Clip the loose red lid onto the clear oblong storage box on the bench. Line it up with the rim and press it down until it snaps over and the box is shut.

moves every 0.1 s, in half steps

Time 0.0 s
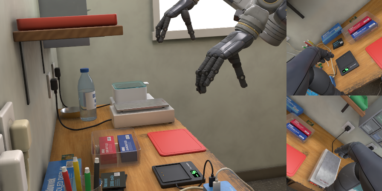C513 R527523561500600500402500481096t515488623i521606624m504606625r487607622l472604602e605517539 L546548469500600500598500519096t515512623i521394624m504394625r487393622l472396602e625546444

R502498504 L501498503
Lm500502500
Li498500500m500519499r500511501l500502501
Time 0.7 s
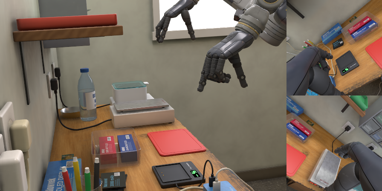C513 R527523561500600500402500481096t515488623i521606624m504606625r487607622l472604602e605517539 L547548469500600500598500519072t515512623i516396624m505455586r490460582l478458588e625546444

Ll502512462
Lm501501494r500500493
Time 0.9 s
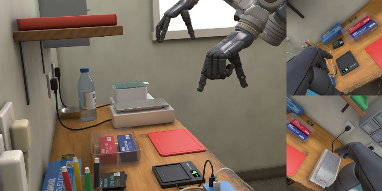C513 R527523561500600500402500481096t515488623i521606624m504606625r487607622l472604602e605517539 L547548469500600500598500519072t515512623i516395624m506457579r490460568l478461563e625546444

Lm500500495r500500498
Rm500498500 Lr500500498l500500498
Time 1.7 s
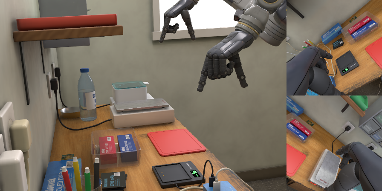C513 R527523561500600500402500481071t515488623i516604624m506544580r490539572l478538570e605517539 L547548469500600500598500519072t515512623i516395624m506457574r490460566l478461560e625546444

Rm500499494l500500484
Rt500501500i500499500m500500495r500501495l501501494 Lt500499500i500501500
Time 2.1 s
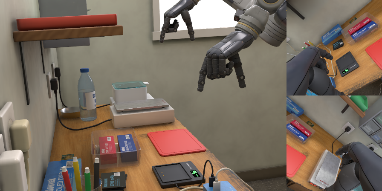C513 R527523561498600499402498480063t515493624i515599625m506544574r490540567l479539560e605517538 L546548470498600500598502518064t515507624i516400625m506457574r490460566l478461560e625546444

R491516492493492517500t500514500i500485496 L484496516500508516500t500486500i499515497
R485524489490488522500t500511495i500492499 L477496524499512525500t500488495i500507500
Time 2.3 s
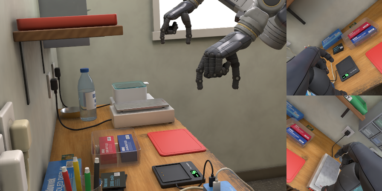C513 R525526559491600496403491477049t515502624i515589623m506543574r490540567l479539559e607520538 L543547472491600500599509514050t515499624i515410624m506457574r490460566l478461560e626548445

R483528485489488526500t500506497i500495496 L472496528499512530500t500494498i500506496
R480530483488486528500t500505500i500497501r500500499 L471496529501514531500t500496498i500502500
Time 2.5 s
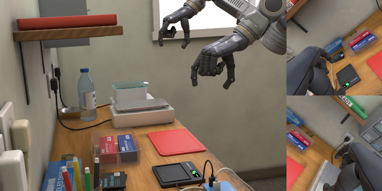C513 R522529557481598491406480472044t515506621i515587622m506543574r490540567l479539559e609524537 L539547475480598501598520509045t515494621i515412623m506457574r490460566l478461560e627551446

R480532483487486530500t500510503i500489500m500500498r500500497l500500498 L469496528500514532500t500494503i500509499m500500499r500500499l501500499
R480532483489486531500t500500498i500500498m501500500r500500499l500499500 L468496530500514532500t500501500i500500498m500500501r500499500l501500500
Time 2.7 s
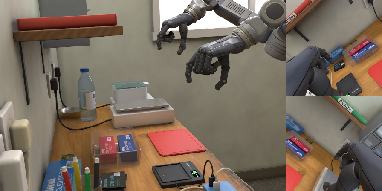C513 R520532555471595486411468469037t515511623i515582623m506544573r490540565l479539558e611529537 L535547478468595502595532504040t515491623i515416623m506457574r490460565l479461559e629555448

R480532483489486531500t500504501i500495499m500500499l500499500e520542502 L468498530500516532500t500498501i500502500m500500501
R480532483487486530500t501509500i501491498m500500497r500501498l500500498 L468498530500516532500t500492500i500507499m500500498r500499498l500499498
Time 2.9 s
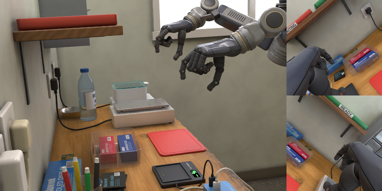C513 R517536552462590480417457465037t515511622i515582621m506543573r490540565l479539559e613534537 L531546481457590504590543498041t515492623i515415622m506457575r490459566l479461560e631559450

R480530483487486530500t500497498i500503500m500500501r500500501l500500501 L469498528501514533500t500501498i500498499m500500499r500500501l500499500
R480532483487486530500t498494496i499507499r500500501 L468498527501514533500t500500501i500501499r500501500l501500500
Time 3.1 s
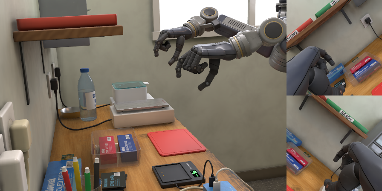C513 R514539550453584474424446463033t516513622i516580621m506543573r490540565l478539558e615539538 L527546484447584508584554494037t516489622i515418621m506457573r490459565l479460559e633563453

R480532486488486528500i499510499 L469498526501514531500t500495500i500505499m500500498r500500499l500500499e515522514
R480528486489488526500 L470498527500512528500t501486499i501514498m500500497r500500497l500500497e510514511
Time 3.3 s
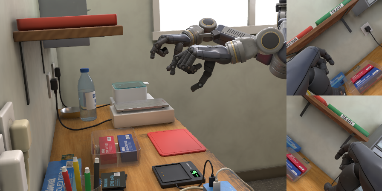C513 R511543548446578468432437462042t514507620i515586620m506543574r490540566l478539560e616545540 L523546487438578511577563490033t515487623i515421621m506457572r490460565l479460558e635566454

R484522488490490522500 L478498522500510523500t501488499i501511499m500500497r500500497l500500497
R491516492491492516500 L486498515500508516500i501504499m500500497r500500497l501499498
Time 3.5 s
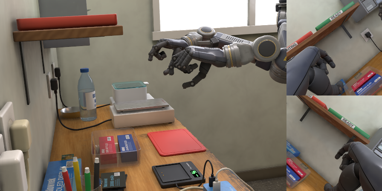C513 R509545547442573463438431462044t514507619i515587620m506543574r490540566l478539560e617549543 L520546489433573513572568487021t516478622i516429620m506457570r490460563l479460556e636567455

R497508498495496509500 L493498508501504510500t500499500i500499500m500500497r500500497l501499498
R500502500t501500500 L498498503t500502500m500500497l501499498
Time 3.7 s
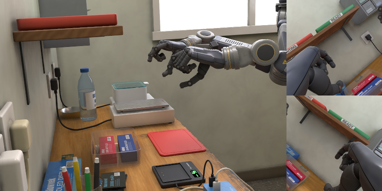C513 R509545546440571462440429462044t514507619i515587620m506543574r490540566l478539560e617551544 L519545489431571514570571486021t516478622i516428620m506456568r490460561l479459555e636568456

Lt500502500i500498501m500500497r500500497l500500498
Rt501500500 Lm500500497l500500498
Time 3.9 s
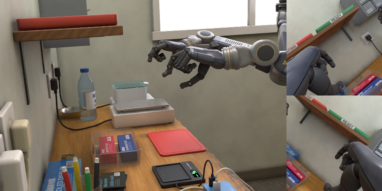C513 R509545546440571462440429462043t514507619i515587620m506543574r490540566l478539560e617551544 L519545489431571514569571487023t516479622i516427620m506456566r490460560l479459554e636568456

Li500500501m500500497r500499497l500500498
Lt500499500i500502500l500499498
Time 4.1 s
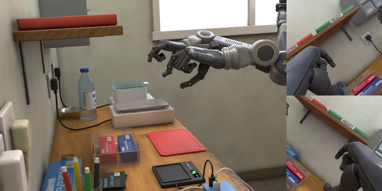C513 R509545546441571462440429462043t515507619i515587620m506543574r490540566l478539560e617551544 L519545489431571514570571487023t516479622i516427621m506456564r490459558l479459552e636568456

Lt500498499i500503499m500499498
R503496502 L502496504t500497500r500499499l500499499
Lm500499499
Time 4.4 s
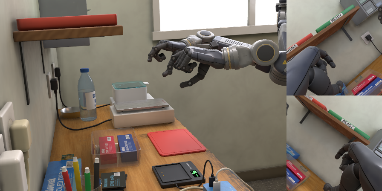C513 R509545546441571462440429462043t515507619i515587620m506543574r490540566l478539560e617551544 L519545489431571514570571487021t516478622i516429620m506456563r490459557l478458552e636568456

R503498502 Lt500499500r499499499l500500499
L502498504r499499499
Lt500501500i500499500
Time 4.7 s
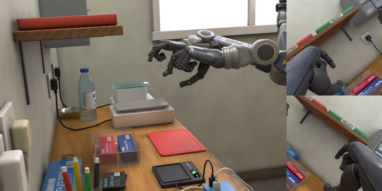C513 R509545546441571462440429462043t515507619i515587620m506543574r490540566l478539560e617551544 L520545490431571514570571487020t516477622i516429620m506455563r490458556l478458551e636568456

R501500503 Lr500499499
R501506503e497504498 L501506503e498506499
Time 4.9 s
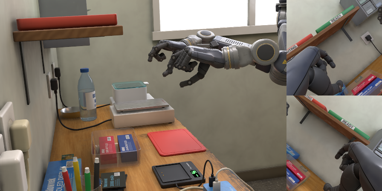C513 R509545546441571462440429462044t515507619i515587620m506543574r490540566l478539560e617551544 L520545490431571514569571487021t516477622i516428620m506455563r490457556l478458551e636568456

R502518504e497514498 L502518501t500501500r500499500e498518499
R502530501e498530499 L502528501e498530499
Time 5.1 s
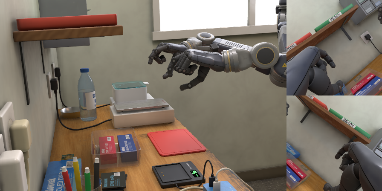C513 R509548546441571462440429462044t515507619i515587620m506543574r490540566l478539560e617553543 L520548490431571514570571487021t516478622i516428620m506455563r490457556l478458551e636570456

R502538501e499540502 L502538501e500538500
R502546501e501546503 L501548503e502544504
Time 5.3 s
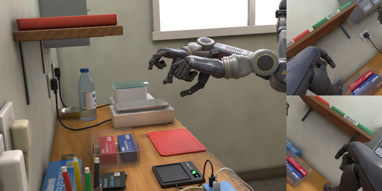C513 R509553546441571462440429462044t515507619i515587620m506543574r490540566l478539560e617557544 L520553490431571514570571487021t516478622i516428620m506455563r490457556l478458551e636574456

R502546501e501544503 L501546503e502544504
R502542501e499540502 L502540504e500540500
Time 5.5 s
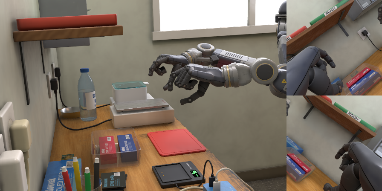C513 R509559546441571462440429462044t515507619i515587620m506543574r490540566l478539560e617562544 L519558490431571514570571487021t516478622i516428620m506455563r490457556l478458551e637579457

R502538504e497538501 L503536502e498538499
R502538504e497540501 L502538501i500499500e498538499
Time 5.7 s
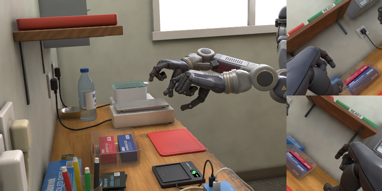C513 R509563546441571462440429462044t515507619i515587620m506543574r490540566l478539560e617567544 L520563490431571514570571487021t516478622i516428620m506455563r490457556l478458551e637583457

R501538503e497540501 L502540501e498540499
R502538501e497540501 L502540501e498540499
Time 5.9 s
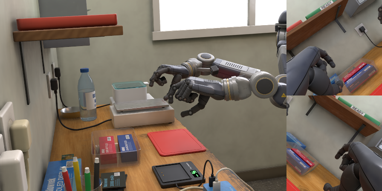C513 R509568546441571462440429462044t515507619i515587620m506543574r490540566l478539560e617571544 L520568490431571514570571487022t516478622i516428620m506455563r490457556l478458551e637588456

R502538501e497540501 L501538503e498540499
R502538501e497540501 L501538503e497540501
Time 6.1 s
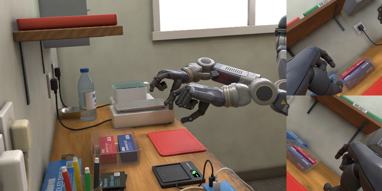C513 R509572546441571462440429462044t515507619i515587620m506543574r490540566l478539560e617576544 L519572490431571514570571487022t516478622i516427620m506455563r490457556l478458551e637593456

R501540503e497542501 L502540501t500501500e499540502
R501538503e497540501 L502538501e498540499
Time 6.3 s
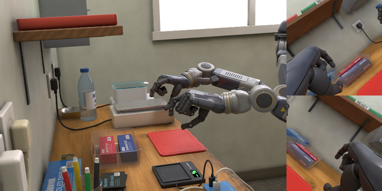C513 R509577546441571462440429462044t515507619i515587620m506543574r490540566l478539560e617581544 L520577490431571514570571487022t516478622i516427620m506455563r490457556l478458551e637597457

R502540501e497540501 L502538501e498540499
R502538501e497540501 L502538504e498540499
